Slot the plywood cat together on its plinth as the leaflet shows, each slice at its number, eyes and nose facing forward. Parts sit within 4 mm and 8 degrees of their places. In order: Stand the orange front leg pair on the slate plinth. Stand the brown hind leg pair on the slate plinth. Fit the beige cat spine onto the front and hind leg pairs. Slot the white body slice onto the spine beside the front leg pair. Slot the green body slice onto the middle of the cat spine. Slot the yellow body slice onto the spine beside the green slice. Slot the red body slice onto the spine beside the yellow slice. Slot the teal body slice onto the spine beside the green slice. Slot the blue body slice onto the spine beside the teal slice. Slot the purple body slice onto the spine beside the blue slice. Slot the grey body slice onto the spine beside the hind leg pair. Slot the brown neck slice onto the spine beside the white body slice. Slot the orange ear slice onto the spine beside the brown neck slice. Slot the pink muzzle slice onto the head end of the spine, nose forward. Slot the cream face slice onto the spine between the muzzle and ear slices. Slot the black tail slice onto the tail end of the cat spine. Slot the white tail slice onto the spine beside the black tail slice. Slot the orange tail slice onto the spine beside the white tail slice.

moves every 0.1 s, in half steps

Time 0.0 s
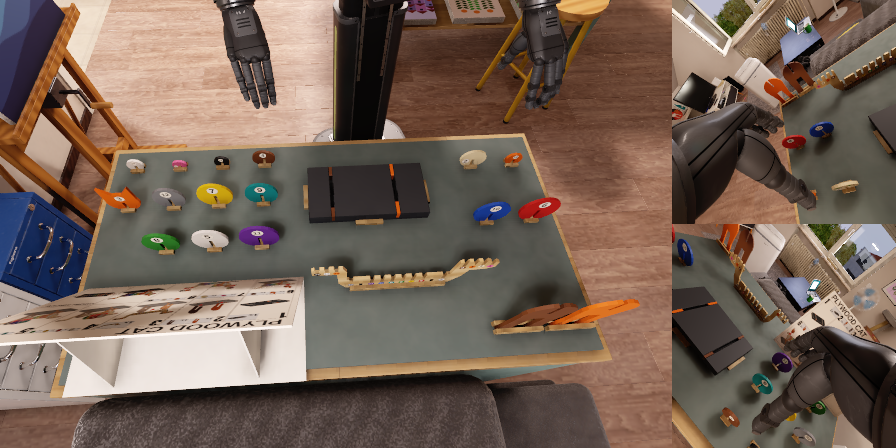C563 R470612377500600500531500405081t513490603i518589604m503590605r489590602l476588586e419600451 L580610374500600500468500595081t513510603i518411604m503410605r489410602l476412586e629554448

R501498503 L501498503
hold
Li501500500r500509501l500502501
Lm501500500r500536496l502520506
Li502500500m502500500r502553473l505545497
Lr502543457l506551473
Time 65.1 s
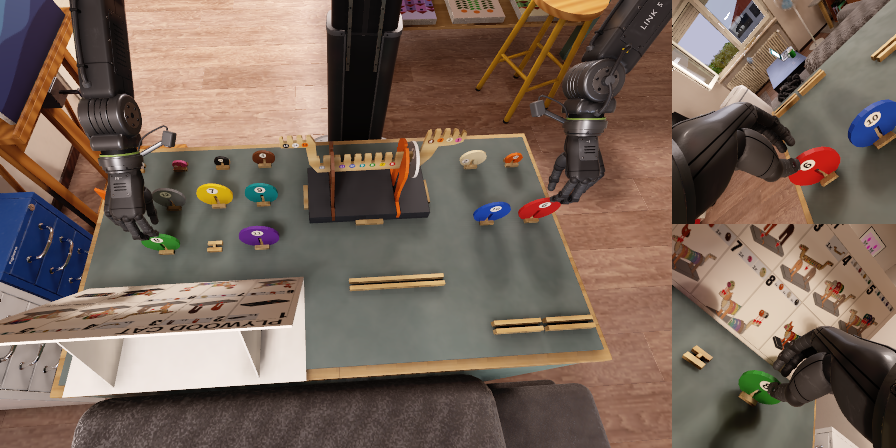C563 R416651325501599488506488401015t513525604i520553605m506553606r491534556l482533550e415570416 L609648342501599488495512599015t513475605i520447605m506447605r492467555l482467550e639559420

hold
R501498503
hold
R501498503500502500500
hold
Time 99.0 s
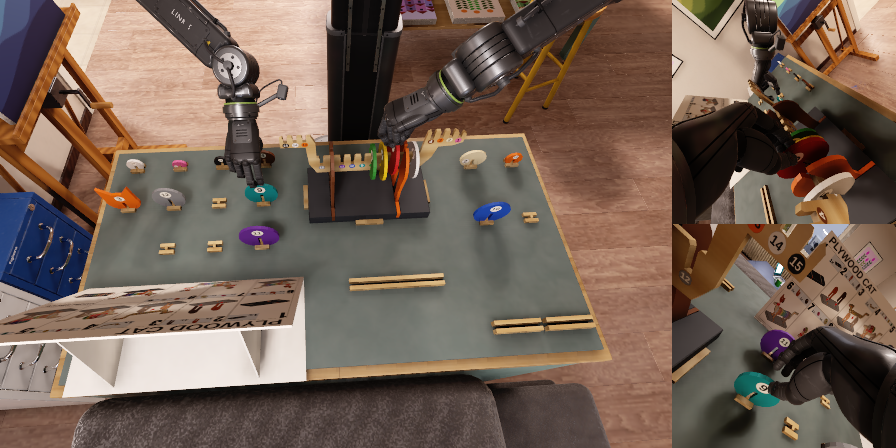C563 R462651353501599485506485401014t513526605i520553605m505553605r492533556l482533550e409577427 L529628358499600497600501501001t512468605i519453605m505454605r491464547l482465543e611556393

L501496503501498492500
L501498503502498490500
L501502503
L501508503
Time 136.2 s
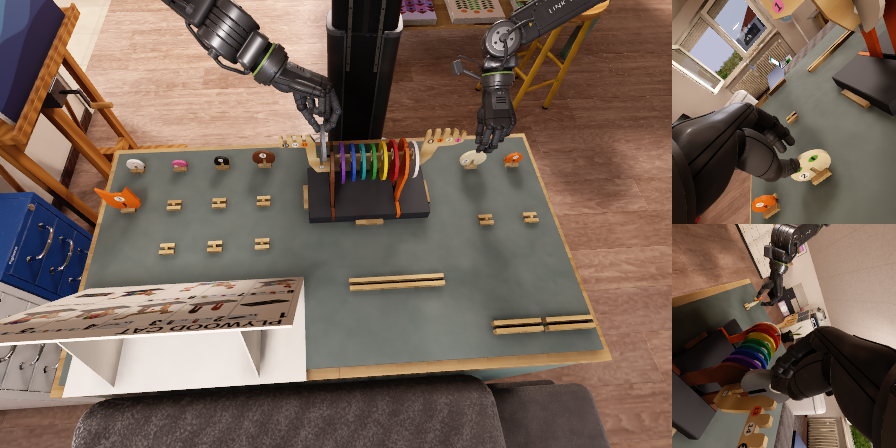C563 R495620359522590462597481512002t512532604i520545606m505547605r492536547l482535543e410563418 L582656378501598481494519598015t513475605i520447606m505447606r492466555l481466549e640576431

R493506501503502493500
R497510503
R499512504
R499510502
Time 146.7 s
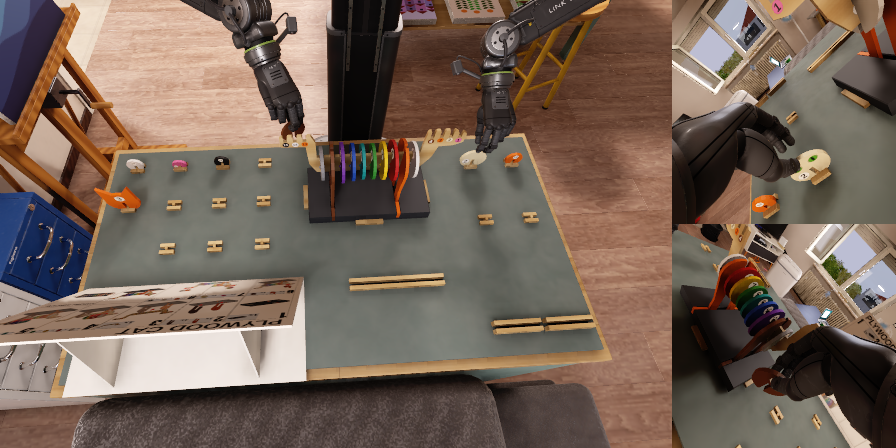C563 R482633373505599491553490416002t512532604i520546605m505547605r492534548l482535544e405580438 L582656378501598481494519598015t513475605i520447606m505447606r492466555l481466549e640576431

R585438482501454498500
R585440480501456498500
R587444481501456498500r500501499
R592448481498456499500
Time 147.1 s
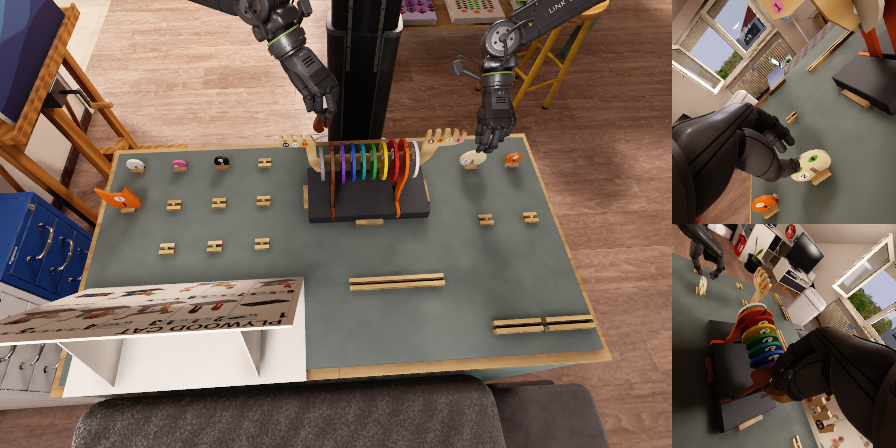C563 R498622369508599493575490434001t512532604i520546605m505547605r491535548l482536543e412579425 L582656378501598481494519598015t513475605i520447606m505447606r492466555l481466549e640576431

R594454479498456499500
R594456479498456499500
R594458479501456498500
R596460480501456498500
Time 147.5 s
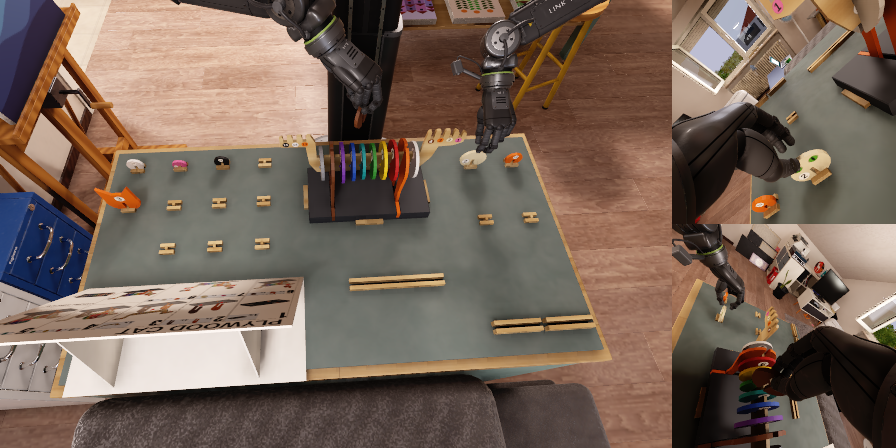C563 R513615366509599495588490455001t512532604i520546605m505547605r491536547l482536543e424578411 L582656378501598481494519598015t513475605i520447606m505447606r492466555l481466549e640576431

R596462480500456500500
R596462480498456499500
R594466479498456499500
R592472481499458497500
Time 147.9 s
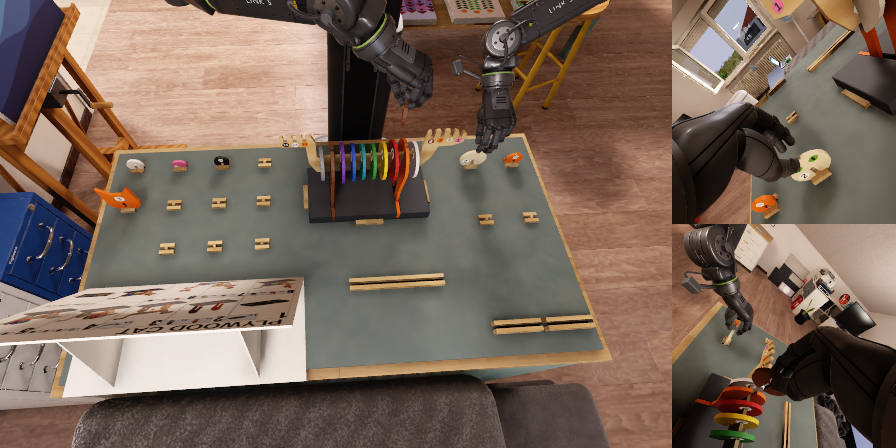C563 R533608361510599498598490484001t512532604i520546605m505547605r491536547l482536543e440575399 L582656378501598481494519598015t513475605i520447606m505447606r492466555l481466549e640576431

R579486484498464499500
R563500488498472499500
R537514493498482499500
R516522498500490500500
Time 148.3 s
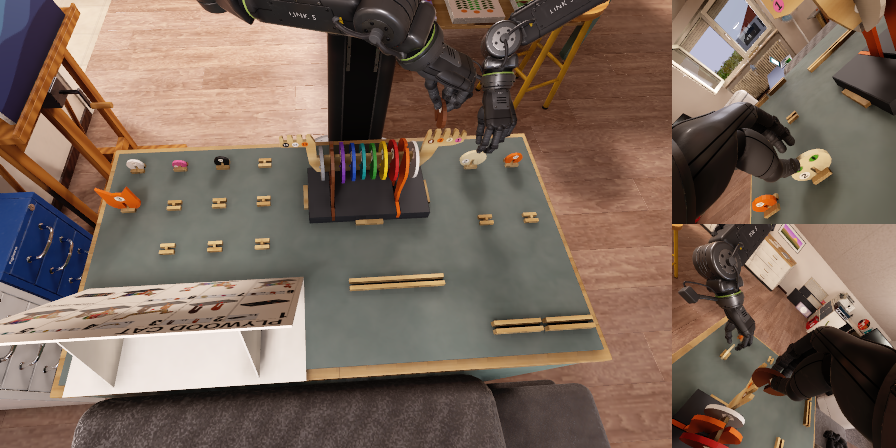C563 R546607359511599500599489504001t512532604i520546605m505547605r491536547l482536543e455574393 L582656378501598482494519598015t513475605i520447606m505447606r492466555l481466549e640576431

R502518501
hold
hold
R497500503498500499500
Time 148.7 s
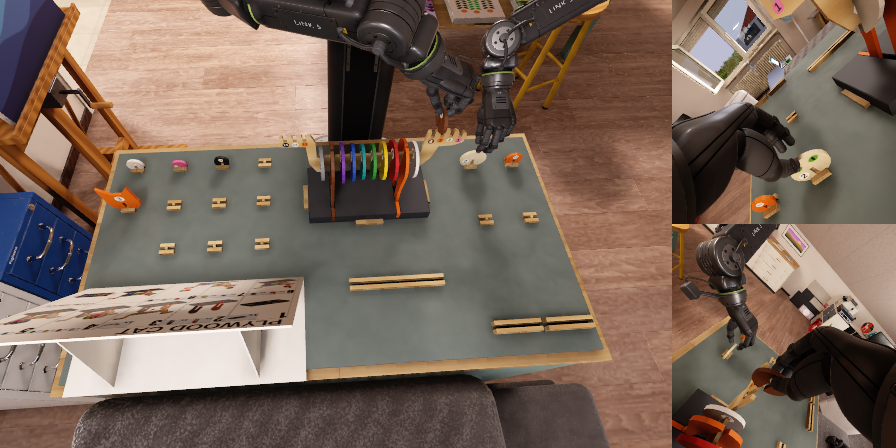C563 R546610358510599501599490506001t512532604i520546605m505547605r491536547l482536543e456576394 L582656378501598481494519598015t513475605i520447606m505447606r492466555l481466549e640576431

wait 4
R497498503
hold
R497498503
R497498503
hold
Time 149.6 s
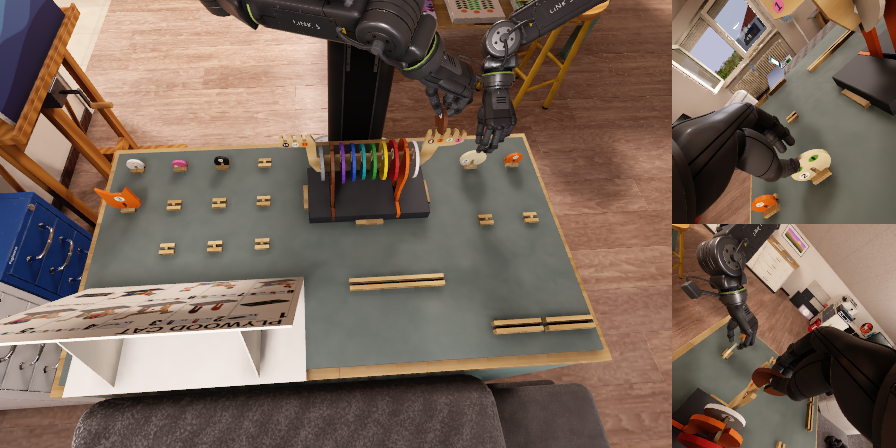C563 R546610358511599500599489506001t512532604i520546605m505547605r491536547l482536543e456576394 L582656378501598481494519598015t513475605i520447606m505447606r492466555l481466549e640576431

R497498503
hold
R497498503499500502500
R494500504500502506500
R493502506499504508500e503486493
R496506505500502506500
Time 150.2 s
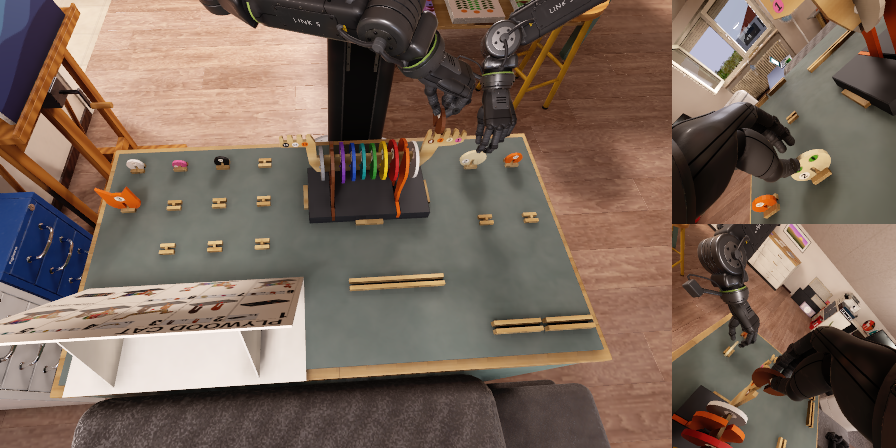C563 R545610359508600500600492505001t512532604i520546605m505547605r491536547l482536543e455575393 L582656378501598481494519598015t513475605i520447606m505447606r492466555l481466549e640576431

R499508504
R499510504
R499512504
R497512503
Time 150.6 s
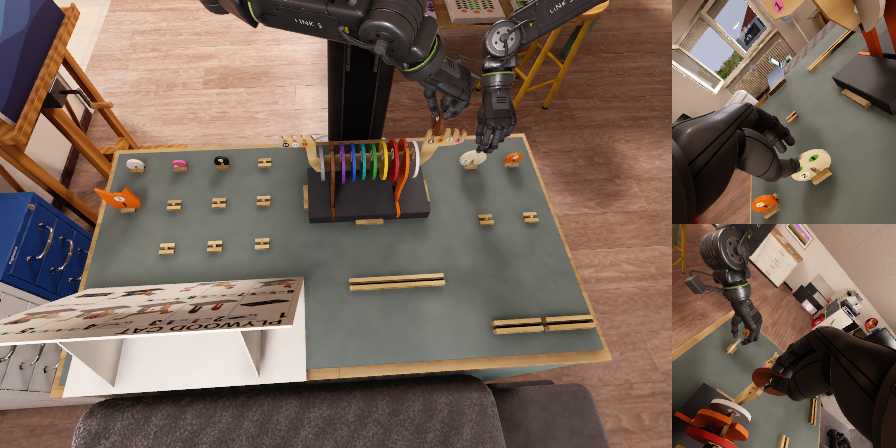C563 R545612359506600500600494505001t512532604i520546605m505547605r491536547l482536543e456575393 L582656378501598481494519598015t513475605i520447606m505447606r492466555l481466549e640576431

R497512503
R497510503
R497510501
R497512501
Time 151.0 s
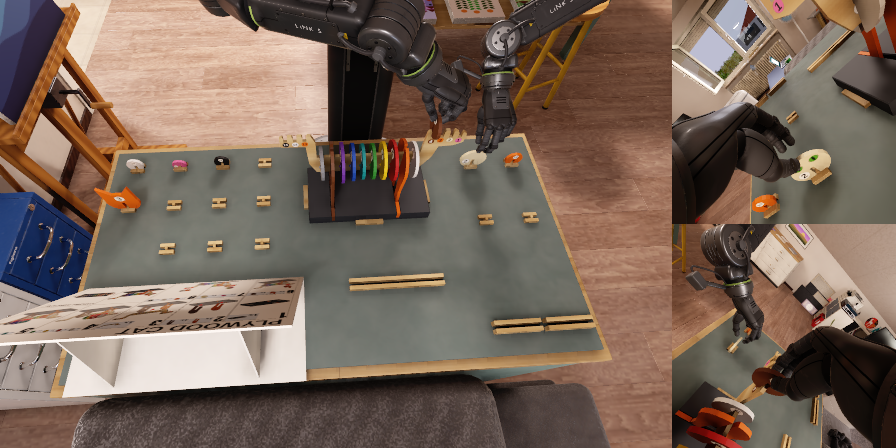C563 R545614359506600500600494505001t512532604i520546605m505547605r491536547l482536543e456576394 L582656378501598481494519598015t513475605i520447606m505447606r492466555l481466549e640576431

R499512502
R499512504
R499510504
R497510503
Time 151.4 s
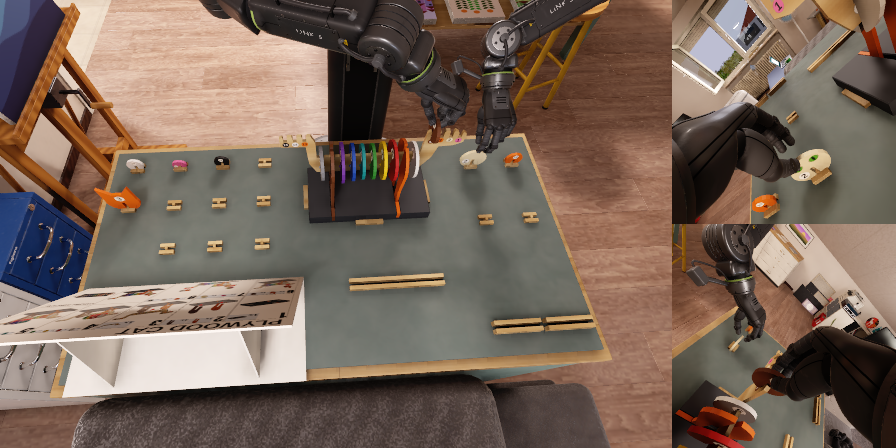C563 R545617359506600500600494505001t512532604i520546605m505547605r491536547l482536543e456577394 L582656378501598481494519598015t513475605i520447606m505447606r492466555l481466549e640576431

R497510503
R497510503
R499512504
R499512502
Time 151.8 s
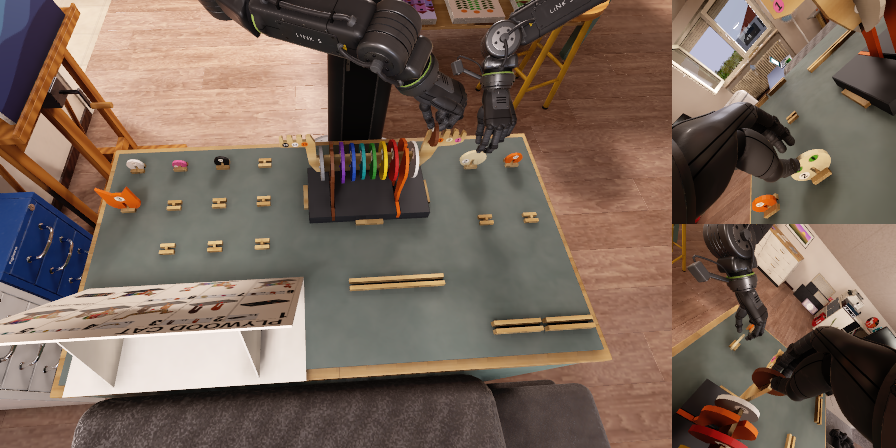C563 R545619359506600500600494504001t512532604i520546605m505547605r491536547l482536543e456578395 L582656378501598481494519598015t513475605i520447606m505447606r492466555l481466549e640576431

R499508502
hold
R497500503
hold
hold
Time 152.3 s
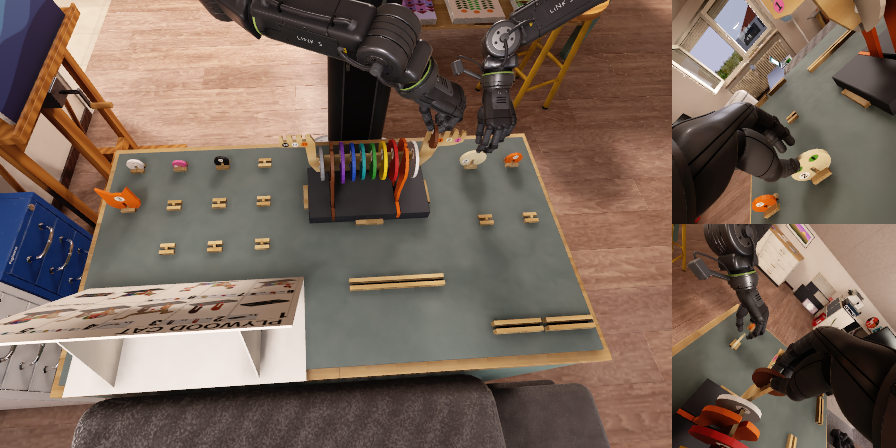C563 R545620359506600500600494505001t512532604i520546605m505546605r491536547l482536543e456579395 L582656378501598481494519598015t513475605i520447606m505447606r492466555l481466549e640576431

hold
Rt501506498i499497499m500497499
Rt500501500i500499500m500500501
Rt500499500i500501500m500501500
Rt500499500i500502500m500502500
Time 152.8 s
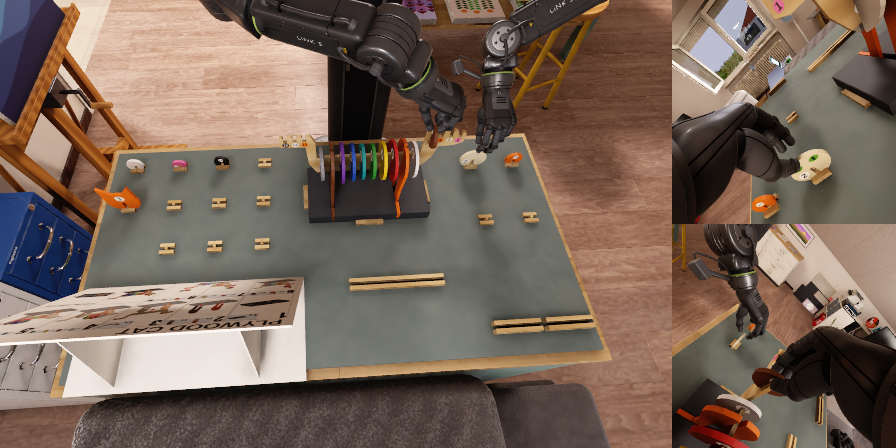C563 R545620359506600500600494505004t512530605i520547606m505547605r491536547l482536543e456579395 L582656378501598481494519598015t513475605i520447606m505447606r492466555l481466549e640576431

Rt500498500i500502500m500503500
R497496501t500498500i500503500m500504500
R499486504t500498500m500504501
R497474503i500502500
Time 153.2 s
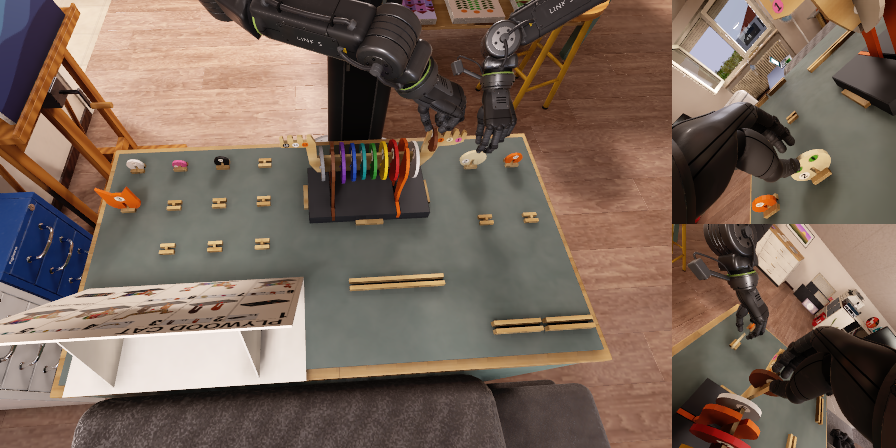C563 R545619359506600500600494505009t512528604i520550605m505551605r491536547l482536543e456578395 L582656378501598482494519598015t513475605i520447606m505447606r492466555l481466549e640576431

R492462503500504500500t500498500i500503500m500502500r500500503l500499503
R482456502500508500500r500499503
R452460500500514500500i500502500m500501500r500499506l500499503
R423470499498520499500t501499500r500499504e425484515
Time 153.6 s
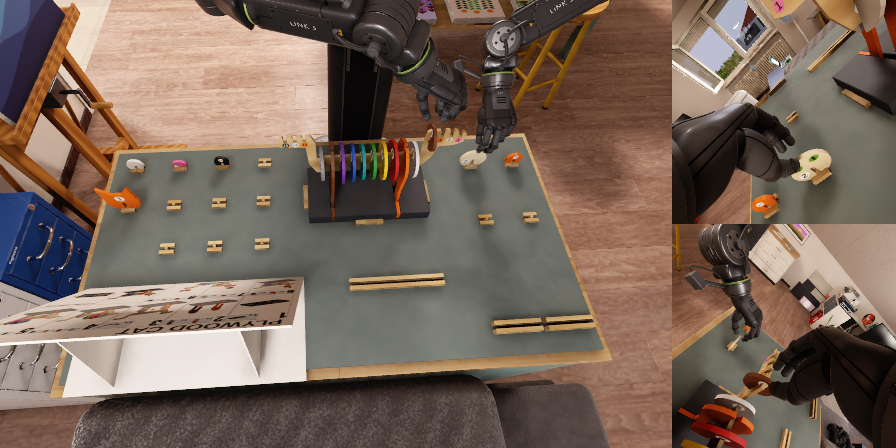C563 R542612359506600499600494500013t512527604i520553605m505552605r492535551l481534546e452576394 L582656378501598481494519598015t513475605i520447606m505447606r492466555l481466549e640576431

R396484497499526497500r500499504l501498503e404490531
R379496495501530498500
R372504497501532498500l501499502
R372506497500534500500r500500501l500500501
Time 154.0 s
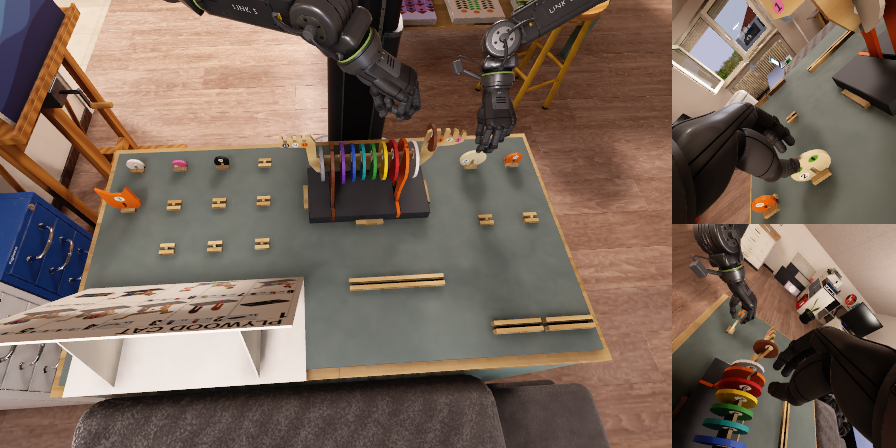C563 R522611357507600498598492482014t513526604i520553606m505553605r492534555l482533549e434574402 L582656378501598481494519598015t513475605i520447606m505447606r492466555l481466549e640576431

R373508495500534500500l500500501
R373510495500532500500
R373510495500532500500
R372510497500532500500e428480568
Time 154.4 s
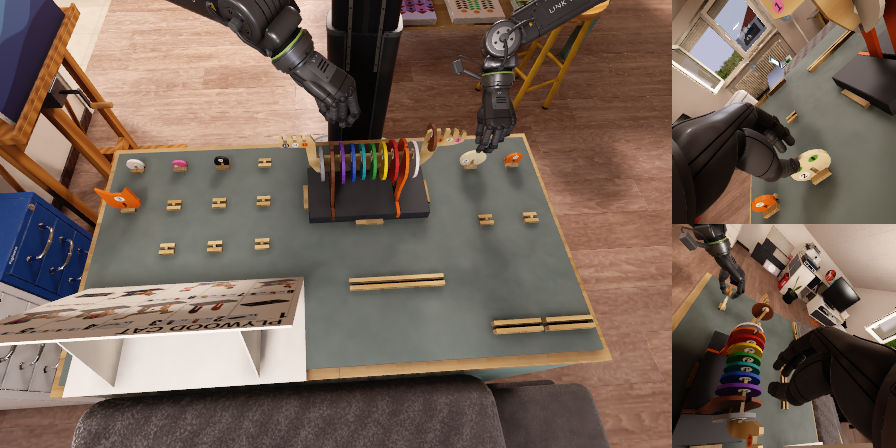C563 R499613356507600496592492462014t513526604i520553606m505553605r492534555l482533550e418573414 L582656378501598482494519598015t513475605i520447606m505447606r492466555l481466549e640576431

R373508495500532500500e434476568
R373510495498532499500e440474569
R373510495498532499500
R375510495500532500500
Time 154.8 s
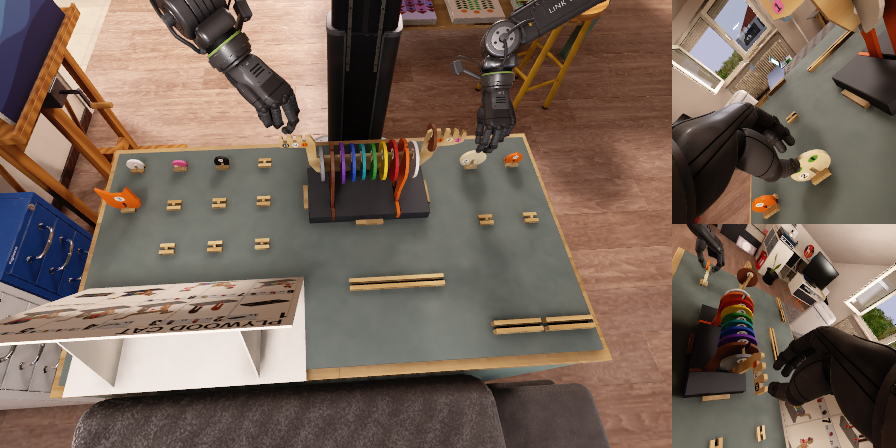C563 R476615354507600494583491444014t513526604i520553606m505553605r492534555l482533550e406569427 L582656378501598481494519598015t513475605i520447606m505447606r492466555l481466549e640576431

R375508495500532500500
R375508495500532500500
R375508495498534499500
R374508493498534499500
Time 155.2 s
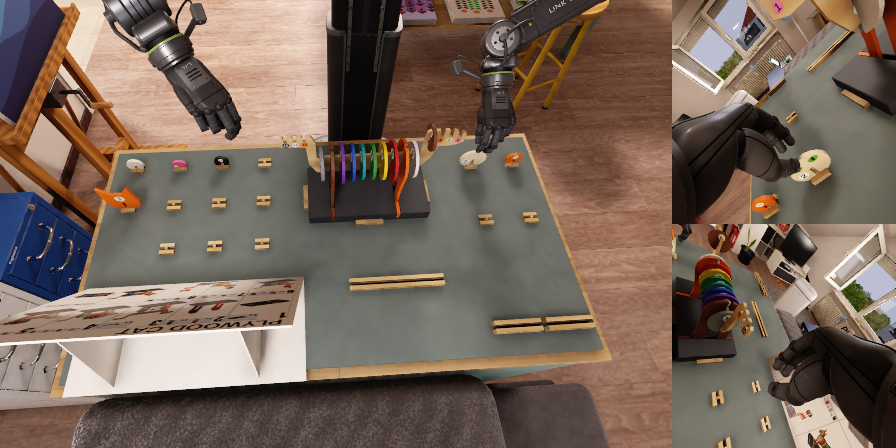C563 R453616353506600492569490429014t513526604i520553606m505553605r492534555l482533550e400565438 L582655378501598481494519598015t513475605i520447606m505447606r492466555l481466549e640576431

R375510495500532500500
R375512495500532500500
R377518494498532499500
R379528495498534499500
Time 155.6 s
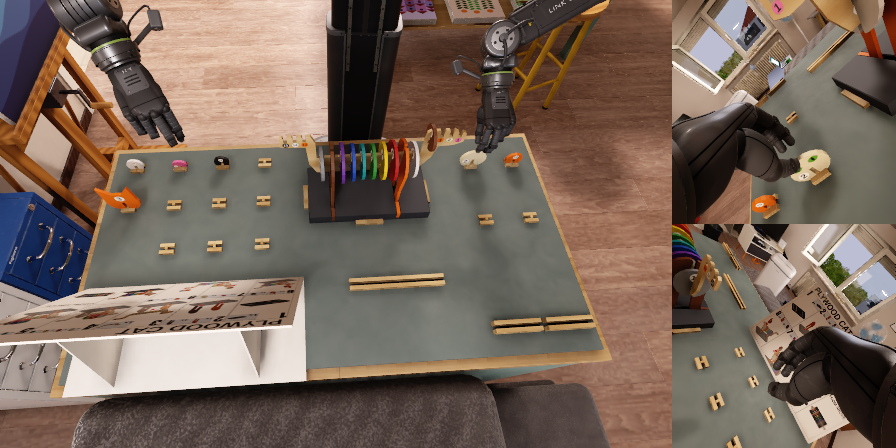C563 R430619352505599491553489416014t513526604i520553606m505553605r492534555l482533550e397562445 L582655378501598481494519598015t513475605i520447606m505447606r492466555l481466549e640576431

R384540495498534499500
R390554495499534502500
R398570496499532502500
R407582495500532500500e511528483
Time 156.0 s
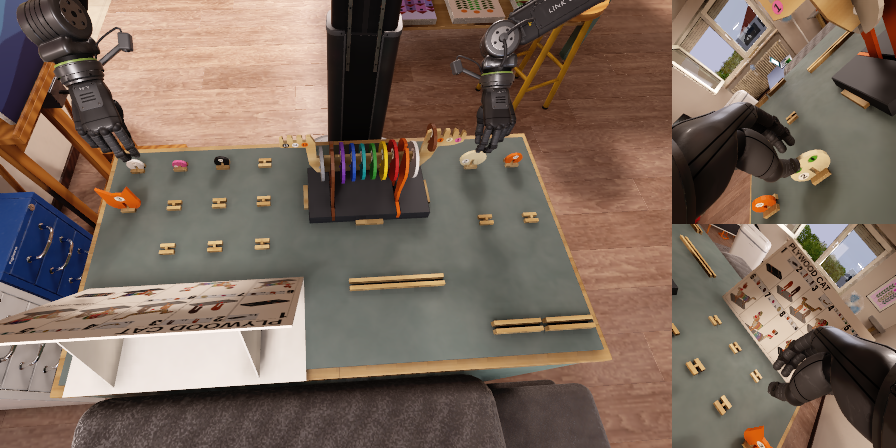C563 R409628350504599489535489407014t513526604i520553606m505553605r492534555l482533550e397563446 L582655378501598481494519598015t513475605i520447606m505447606r492466555l481466549e640576431

R419592498498532499500
R428598497497532501500
R438594499499530502500
R449582499499526502500
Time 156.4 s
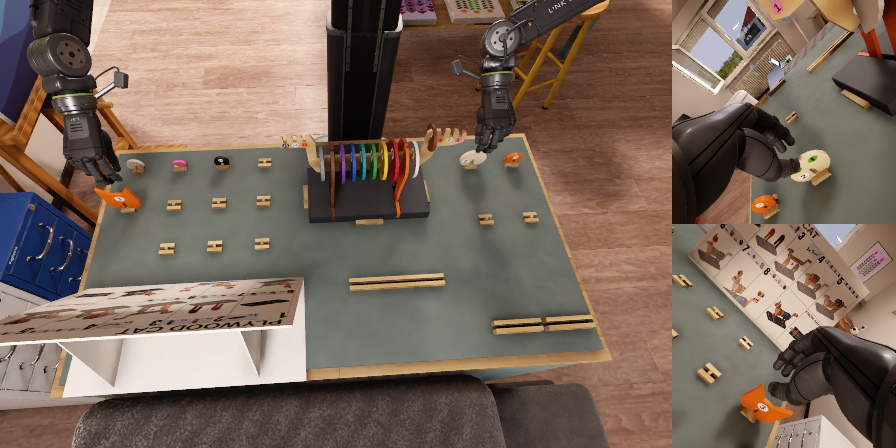C563 R395645349503599488516488402014t513526604i520553606m505553605r492534555l482533550e400571442 L582655378501598481494519598015t513475605i520447606m505447606r492466555l481466549e640576431

R461562500500520500500
R474544500500514500500
R487524499
R497510501499504502500
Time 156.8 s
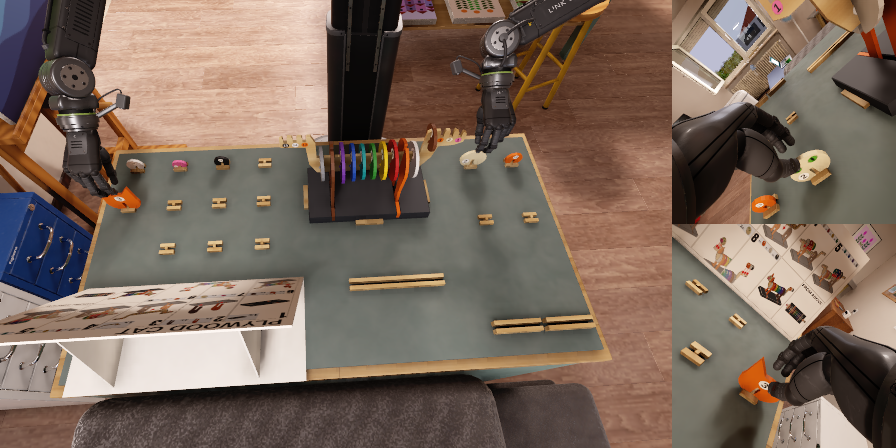C563 R389654349502599488506488401014t513526604i520553606m505553605r492534555l482533550e404578439 L582655378501598481494519598015t513475605i520447606m505447606r492466555l481466549e640576431

hold
hold
hold
hold
hold
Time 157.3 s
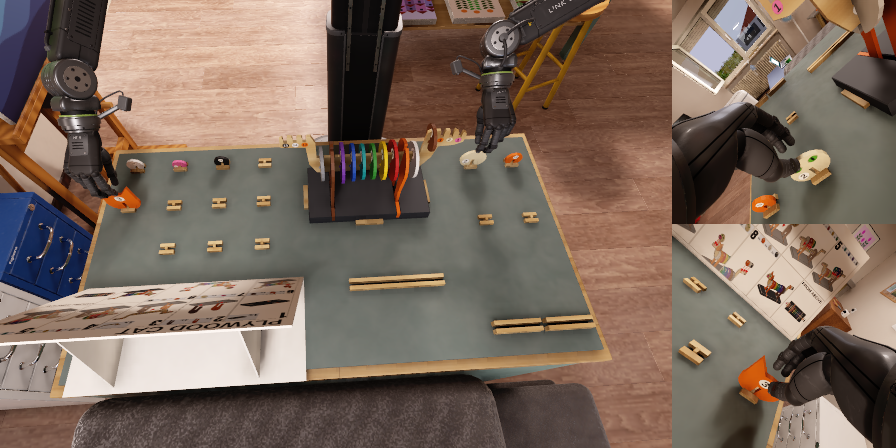C563 R389655349501599488505488401014t513526604i520553606m505553605r492534555l482533550e404578439 L582655378501598481494519598015t513475605i520447606m505447606r492466555l481466549e640576431

R504498501
R506498500
hold
hold
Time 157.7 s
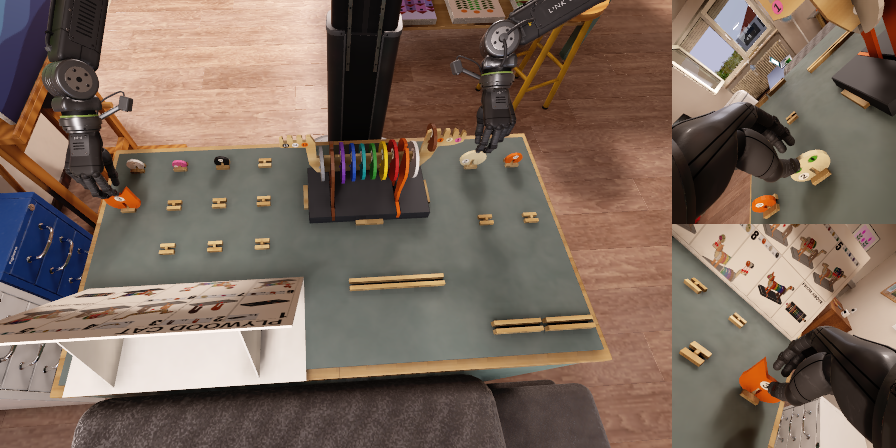C563 R389655349501599488505488401014t513526604i520553606m505553605r492534555l482533550e404578439 L582655378501598481494519598015t513475605i520447606m505447606r492466555l481466549e640576431

hold
R501506498
R500514496t500503500i500497500m500497500
R500522496499500502500t500505500i500494500m500495500
R501522498m500495500
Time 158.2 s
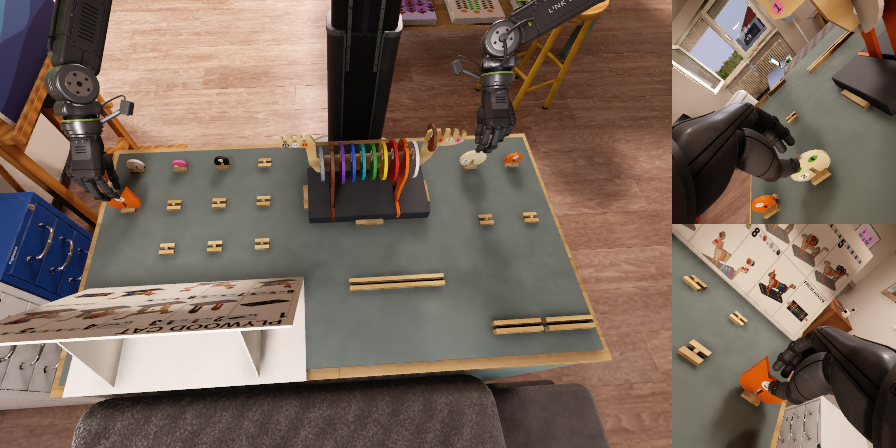C563 R389657348501599488505488401010t513528605i520550606m505550605r492534555l482533550e405580438 L582655378501598481494519598015t513475605i520447606m505447606r492466555l481466549e640576431

R502518501t500505500i500494500m500495500
Rt500505500i500494500m500495500
R501502503t500499500i500496500m500497500
R501502503t500505498i499496498m500498498
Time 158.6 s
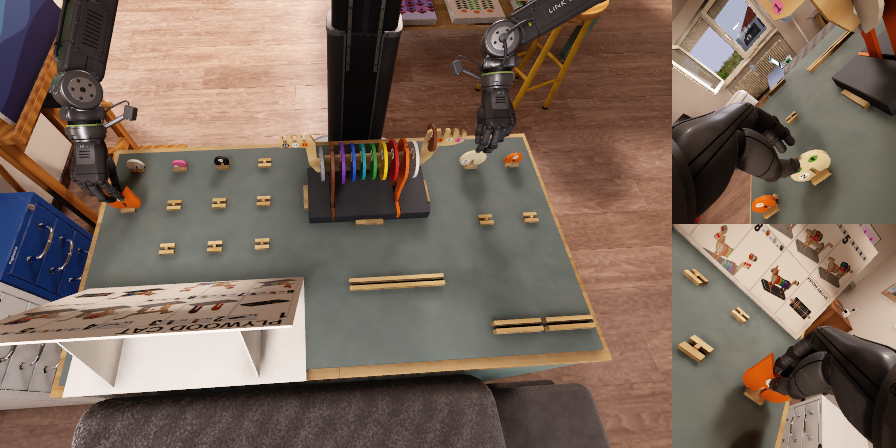C563 R389659348500599488505488401003t513530605i521546607m505546606r492534555l482533550e407582437 L582655378501598481494519598015t513475605i520447606m505447606r492466555l481466549e640576431

R501502503t501511496i498495497m499496497r500500498l500501498
R501498503t502517494i498495497m499496497l501500498
R501486503t502516494i499496497r500500497l501500498
R504470501500496500500l501500498
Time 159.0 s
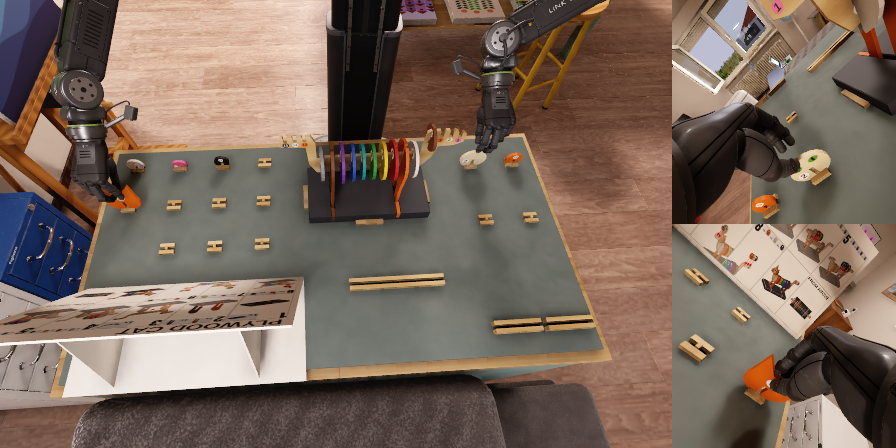C563 R389659348500599488505488401002t512531604i520545606m505546605r492534553l483533548e406581437 L582656378501598482494519598015t513475605i520447606m505447606r492466555l481466549e640576431

R516452502498490499500t502514495i499494497r500500498
R535440505498484499500i498493497m500495498r500500498l500500498
R562430507500478500500
R585426508500472500500t502512496r500500498l500500498e471444519
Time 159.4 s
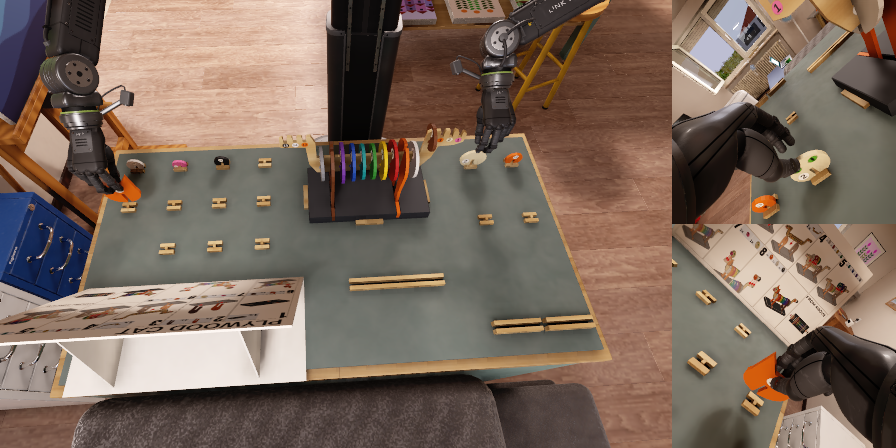C563 R394650348501599487514487402002t513532604i520546606m505547605r492533551l482533545e402575441 L582655378501598481494519598015t513475605i520447606m505447606r492466555l481466549e640576431

R602426508501470498500
R610428509501468498500r500500498
R615430509501466498500
R617432510501466498500
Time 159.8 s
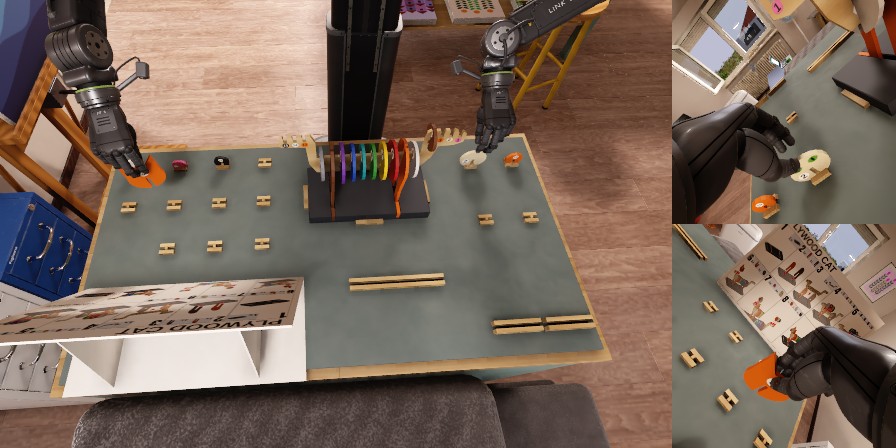C563 R413637349504599488532488406002t513532604i519546606m505546605r492533549l482533544e398566444 L582655378501598482494519598015t513475605i520447606m505447606r492466555l481466549e640576431

R617432508501466498500
R617432508500466500500r500501499l500501499
R617432508500466500500
R617432508501466498500
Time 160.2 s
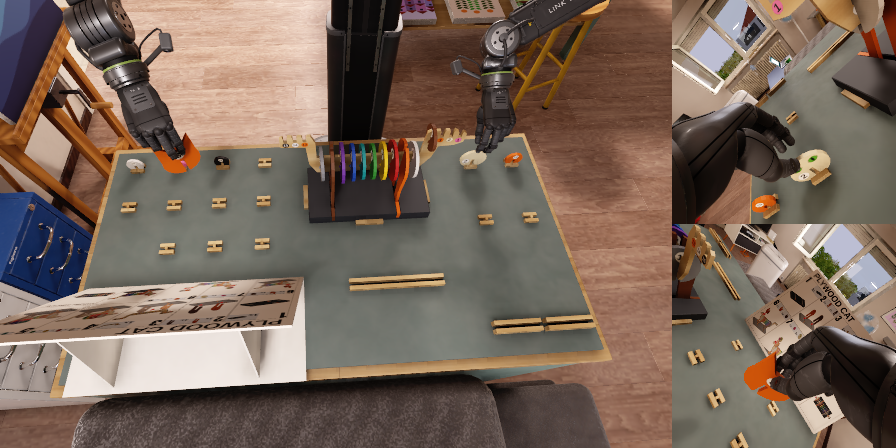C563 R434625351506599489551488415002t513532604i519546606m505546605r492534548l482534543e398564443 L582655378501598481494519598015t513475605i520447606m505447606r492466555l481466549e640576431

R617432510501466498500
R617434510501468498500e512498464
R617432510499468497500r500501499l500501500e514496458
R615432509498466499500
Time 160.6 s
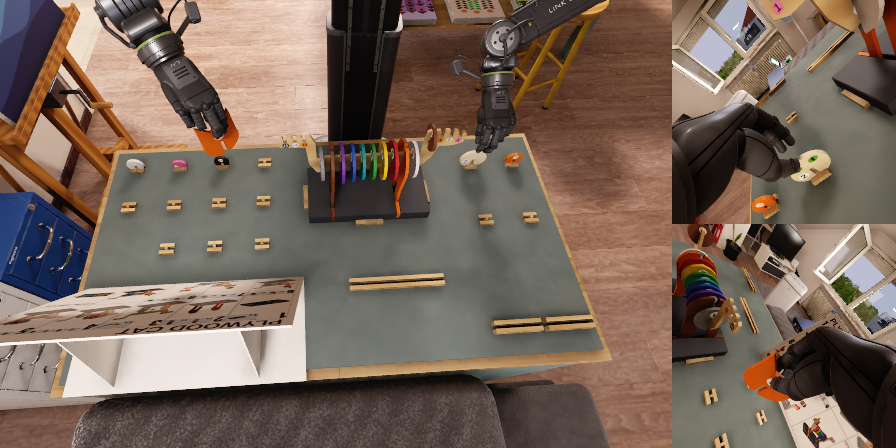C563 R455613352508599491567488427002t513532604i519546606m505546605r492535548l482534543e400563437 L582655378501598481494519598015t513475605i520447606m505447606r492466555l481466549e640576431

R615434509500466500500
R615436509500466500500
R617438510501468498500
R617442510501468498500
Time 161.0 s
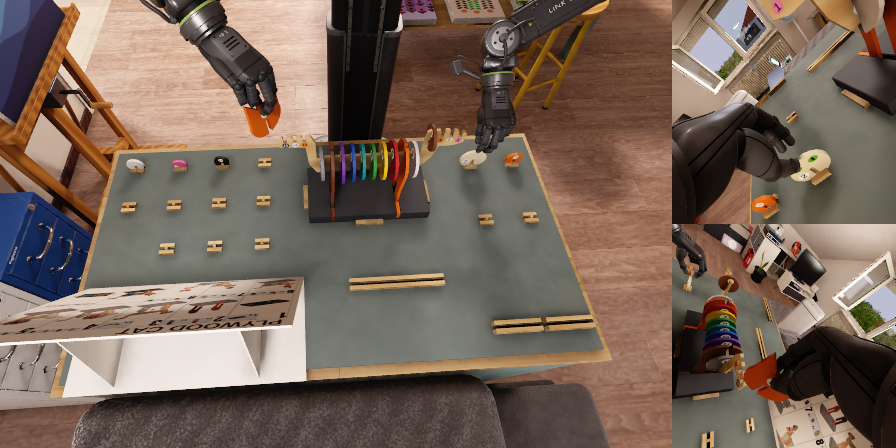C563 R473603353509599492579488441002t513532604i519546606m505546605r492535547l482535543e405564426 L582656378501598481494519598015t513475605i520447606m505447606r492466555l481466549e640576431

R621456509501468498500
R626472509500466500500
R629490511500466500500e572510421
R629500511498468499500e580510424
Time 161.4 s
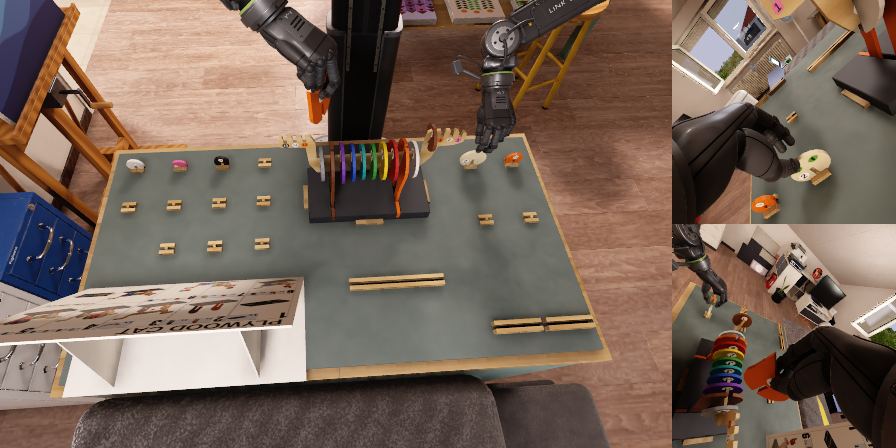C563 R498596355511599495591488461002t513532604i519546606m505546605r492535547l482535543e416566412 L582655378501598481494519598015t513475605i520447606m505447606r492466555l481466549e640576431

R631504511499468497500e584512430
R630506513499468497500
R629506511501468498500
R629508511500468500500
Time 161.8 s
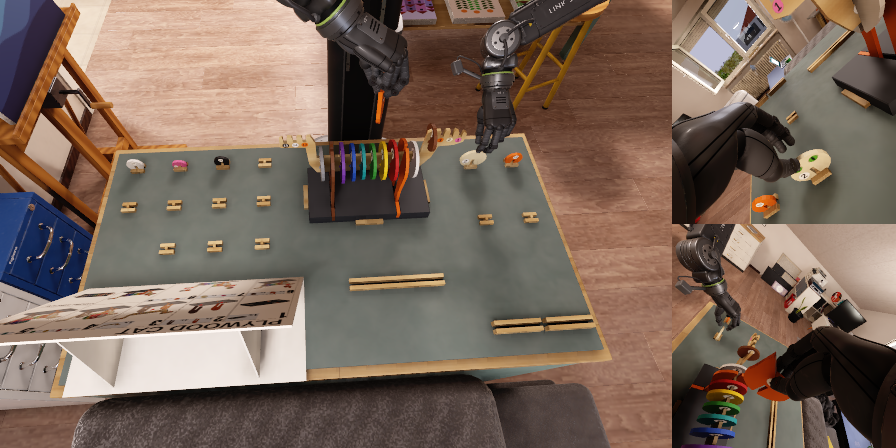C563 R522597356512599498597488480002t513532604i519546606m505546605r492535547l482535543e432568400 L582656378501598481494519598015t513475605i520447606m505447606r492466555l481466549e640576431

R627510512498468499500
R620514511498470499500
R601524510499474497500
R579532508499478497500
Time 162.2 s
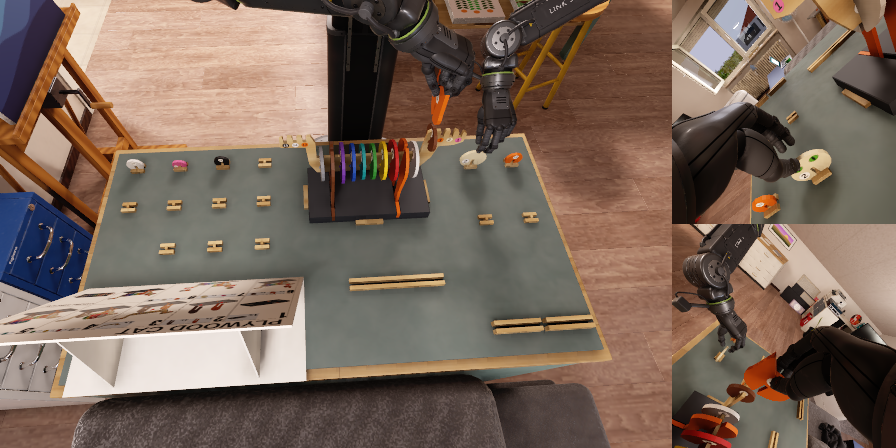C563 R544600358512599500599488499002t513532604i519546606m505546605r492535547l482535543e452570392 L582656378501598482494519598015t513475605i520447606m505447606r492466555l481466549e640576431

R545536505498486499500
R518532503498492499500e524508499
R501520503e508506501
R497508503e502502501
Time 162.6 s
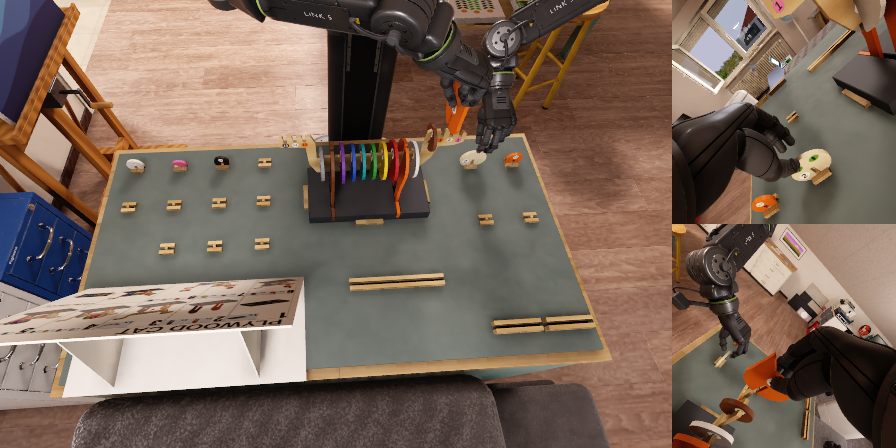C563 R551606358513599501599487506002t513532604i519546606m505546605r492535547l482535543e458572392 L582656378501598481494519598015t513475605i520447606m505447606r492466555l481466549e640576431

hold
hold
hold
hold
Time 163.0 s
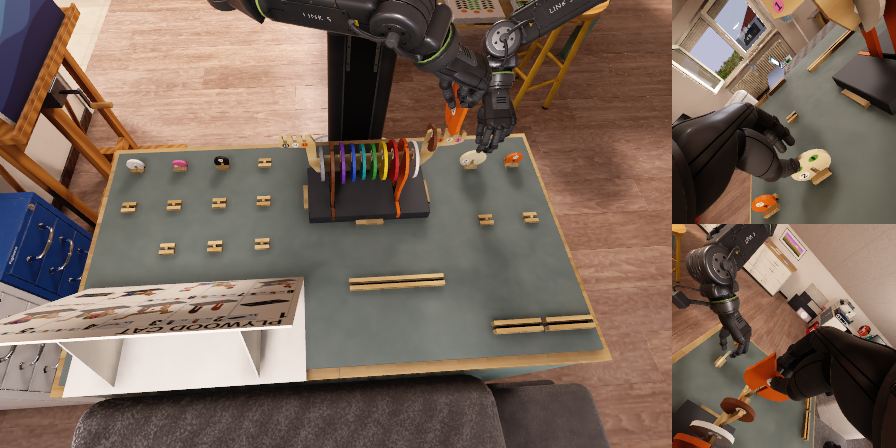C563 R551606359513599501599487506002t513532604i519546606m505546605r492535547l482535543e458572392 L582656378501598482494519598015t513475605i520447606m505447606r492466555l481466549e640576431

hold
R494498504
R492498503
hold
